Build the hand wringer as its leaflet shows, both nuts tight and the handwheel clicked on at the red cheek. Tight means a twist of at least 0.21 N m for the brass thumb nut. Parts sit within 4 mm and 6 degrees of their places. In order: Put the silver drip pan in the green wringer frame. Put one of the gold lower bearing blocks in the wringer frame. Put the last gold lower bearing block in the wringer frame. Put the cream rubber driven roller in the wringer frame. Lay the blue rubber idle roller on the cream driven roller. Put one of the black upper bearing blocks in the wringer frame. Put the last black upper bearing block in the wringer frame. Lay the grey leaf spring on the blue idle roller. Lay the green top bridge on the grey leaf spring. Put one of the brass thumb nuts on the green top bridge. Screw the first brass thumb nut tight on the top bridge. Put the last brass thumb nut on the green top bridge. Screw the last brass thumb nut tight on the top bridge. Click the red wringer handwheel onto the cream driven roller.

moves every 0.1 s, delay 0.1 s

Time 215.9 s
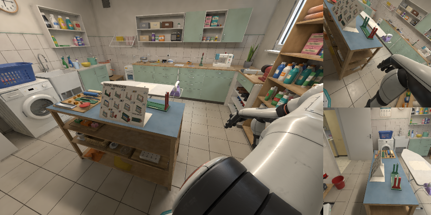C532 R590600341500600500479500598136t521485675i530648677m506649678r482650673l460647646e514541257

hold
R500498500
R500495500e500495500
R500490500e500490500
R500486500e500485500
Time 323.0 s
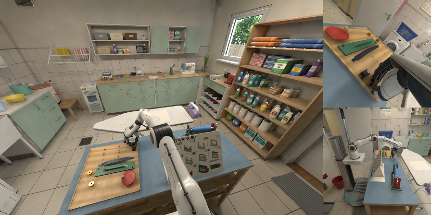C532 R432697413500600500412500453022t522545677i534588678m509588678r486557593l470556585e497600343

Rt500506498i499498499m500498499r500500499l500500499
Rt501513496i499496498m500496497r500500496l500500496
Rt501515496i499494498m500494497
R502493499i499493498m500493497r499500496l501501496
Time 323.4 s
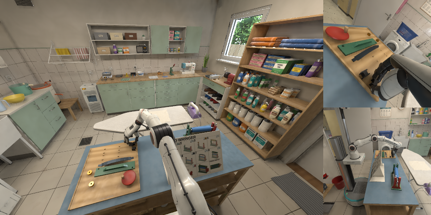C532 R432697413500600500412500453020t522545677i533587678m509587678r486557593l470556584e497600343

R503483499r499500496l501501496
R508474500500503500500t501513496r500500496
R514471501500509500500i499493498r500501496l500501497
R521470503500516500500r500501496l500501497
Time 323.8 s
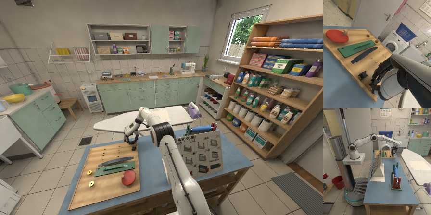C532 R434691413500600500411500454019t522547676i533587678m509587678r486557587l470557578e498595341

R528469503500523500500
R534470503500526500500r500501496l500501497
R539471504500528500500
R544472505500528500500
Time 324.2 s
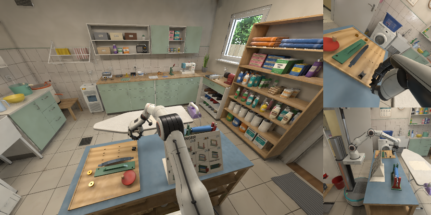C532 R445679415500600500401500484019t522547676i533587678m509587678r486558582l469558575e507577334

R548473505500528500500r499502498l500501499
R550475506501528500500
R553477506501528499500
R555478506500527499500
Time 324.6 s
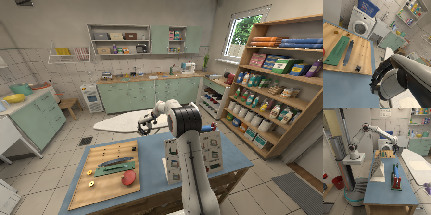C532 R465668418499600500404499528019t522547676i533587678m509587678r486560580l469559573e518561322

R558479507500527499500
R560480508500528499500
R560481508500528499500
R561483508500527498500
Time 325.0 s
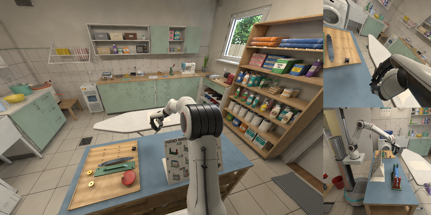C532 R489659421499600500424499565019t522547676i533587678m509587678r486560579l469560573e526552310

R561484508500527498500
R562485508500527498500
R562487508500527498500
R562489508500527498500
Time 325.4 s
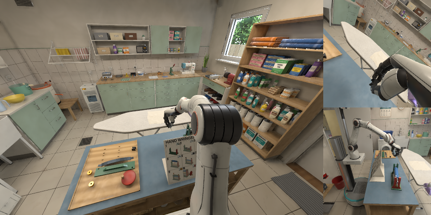C532 R515652425499600500457500590019t522547676i533587678m509587678r486560579l469560573e531548303

R560489508500526498500
R559490508500526497500
R557491508500525497500
R556493507500525498500
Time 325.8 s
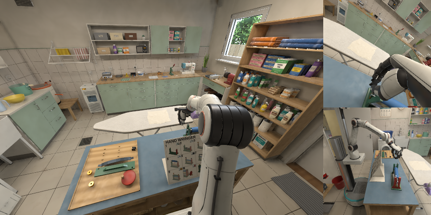C532 R541648429498600499496500600019t522547676i533587678m509587678r486560579l469560573e534547301

R556494507500525498500
R555495507500526497500
R556496508500527497500
R556497508499528498500
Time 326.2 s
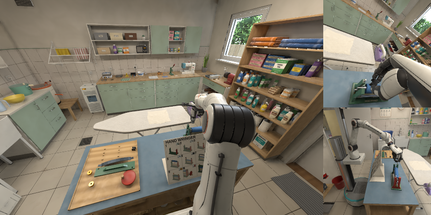C532 R566646432498600500534501594019t522547676i533587678m509587678r486560579l469560573e538549304

R555499508499528498500
R552500507500528497500
R549501506499528497500
R546502506499529497500
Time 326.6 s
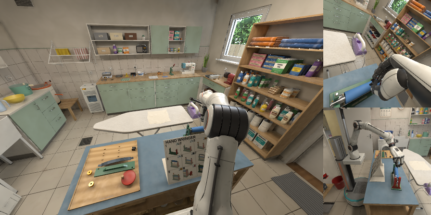C532 R589646435498600500570501572019t522547676i533587678m509587678r486560579l469560573e542554312

R542504506499528498500
R536506505499526498500
R529507503499524498500
R522509503499520498500
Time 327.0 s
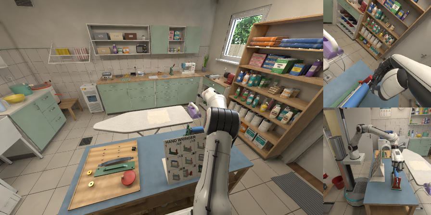C532 R607647438498600500593502537019t522547676i533587678m509587678r486560579l469560573e548565324

R517510502499516498500
R512512501499510498500
R507514501
R503512500500501499500
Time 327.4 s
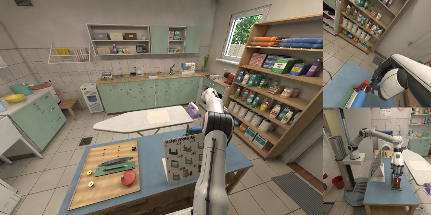C532 R615652439499600499599501514019t522547676i533587678m509587678r486560579l469560573e551575332

R500505499
hold
hold
hold
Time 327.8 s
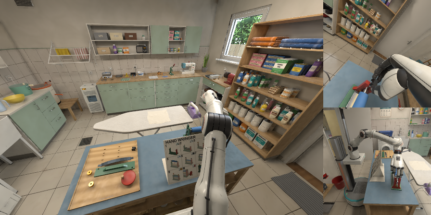C532 R616655439500600499599500513019t522547676i533587678m509587678r486560579l469560573e552576333

hold
Rt502513497r500501500
R498499498
hold
R498499499
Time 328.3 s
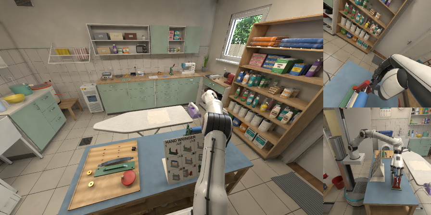C532 R616655439500600499599500513019t522547677i533587678m509587677r486561580l469560573e551576333

hold
hold
R500499498500500501500
R502500499500499506500
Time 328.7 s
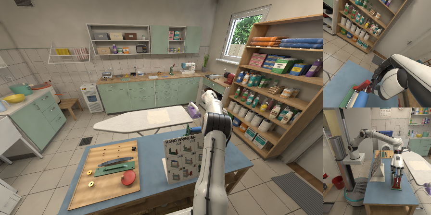C532 R616655439500600499599500513019t522547677i533587678m509587677r486561580l469560573e551576333

R505501499500499511500
R508502499499499514500
R508503499499499515500
R506503499499500512500
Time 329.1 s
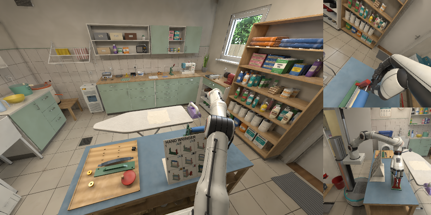C532 R617656439484599498598516514019t522547677i533587678m509587677r486561580l469560573e556581334

R502502499500500507500
R499501499
R496500499
R495499498501500496500
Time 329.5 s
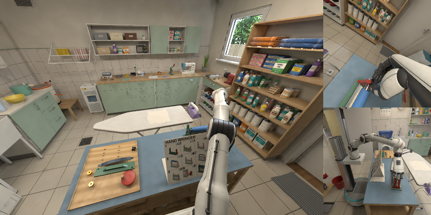C532 R618658439475597497596525514019t522547677i533587678m509587677r486561580l469560573e561587337

R493499498501500490500
R491498498502500485500
R491499498502500483500
R493500498502500487500
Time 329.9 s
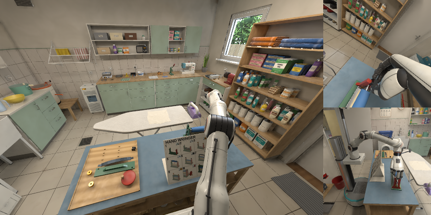C532 R616658439490600499599510514019t522547677i534587678m509587677r486561580l469560573e555579334

R496501499501500493500
R499502499
R500503499
R500503499
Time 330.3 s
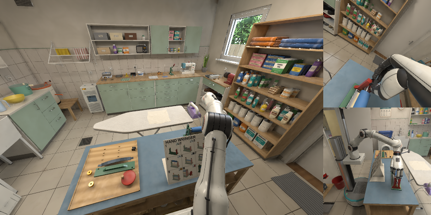C532 R616659439500600500599500514019t522547677i533587678m509587677r486561580l469560573e551575332

hold
hold
hold
R499505499
R499512499
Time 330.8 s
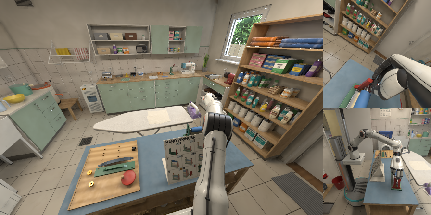C532 R616660439500600500599500514019t522547677i533587678m509587677r486561580l469560573e552576333

R499515499
R499511498
R499505498
R500500499
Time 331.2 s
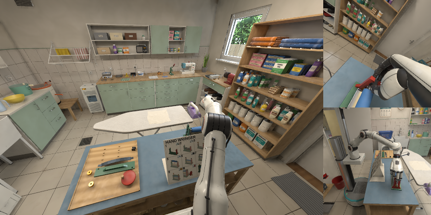C532 R616666439499600500599500514019t522547677i533587678m509587677r486561580l469560573e552577333

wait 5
R499498499
hold
hold
Rt500507498i500496499m499497499
Rt501500500i500499500m500499500
Rt500499500i500501500m500501500
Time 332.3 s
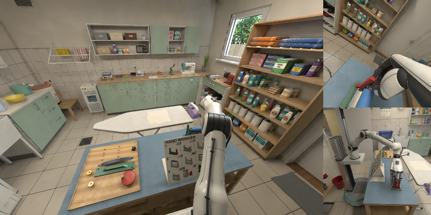C532 R616666439500600500599500514019t522547677i534587678m509587678r486561580l469560573e552577334

Rt500499500i500502500m500502500
Rt500498500i500503500m500502500
Rt500497500i500503500m500503500
Rt500495500i500503500m500503500
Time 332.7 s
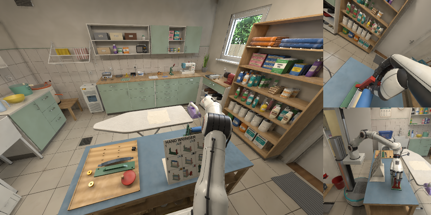C532 R616666439500600500599500514023t522545677i534590678m509589678r486561580l469560573e552577334

Rt500495500i500501500
Rt500494500
hold
R499493498t500494501
R499483498
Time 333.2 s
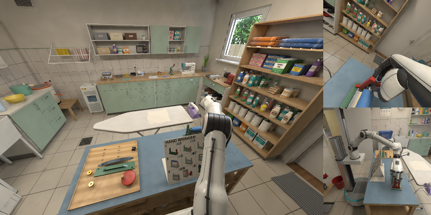C532 R616666439500600500599500514028t522543676i534592678m509592678r486561580l469560573e552577334

R498471499t500498501r500499502l500499502
R497463499t499502500r500498506l501497507
R485464495500496500500i500501500r500498505l501498505
R465470491500488500500r500498509l502497505
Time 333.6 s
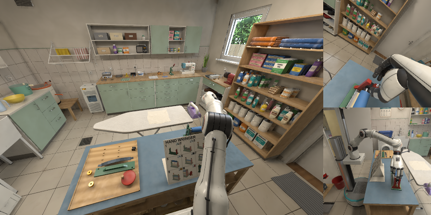C532 R615656439500600501599500514032t522538677i534592678m509592678r486559582l469558575e551574332

R449479487499483500500l501498504
R442486485499483500500r500499507l501498504
R441492485500484500500r500500503
R440495485500485501500r500500502l500500502
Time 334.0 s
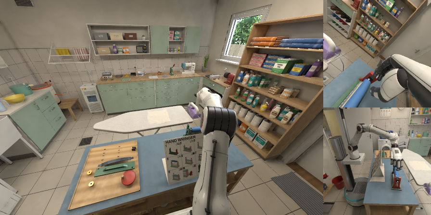C532 R597646435500600500594500535031t521540677i534593678m509592678r486557591l470555582e543560320

R439497484500487501500r500500501l500501502
R439499484499488501500
R439500485499487501500
R440501485500488501500
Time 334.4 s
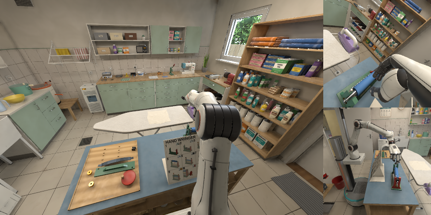C532 R570645428501600500584499554031t521540677i534593678m509592678r486557594l470555584e534550308

R440502485500489501500
R440503485499488501500
R441504485499488501500
R442506485499489502500
